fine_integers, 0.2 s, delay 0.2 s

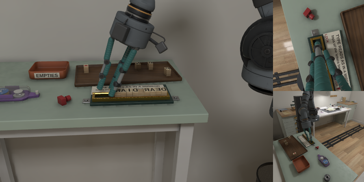R 514 -241 42, 37 1 -93, 45 -88 17, 29. Camera 516 408 342, -11 -89 -43, -99 11 2
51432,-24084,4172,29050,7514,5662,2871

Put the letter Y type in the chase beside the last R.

51384,-24022,4093,29042,7524,5654,4089
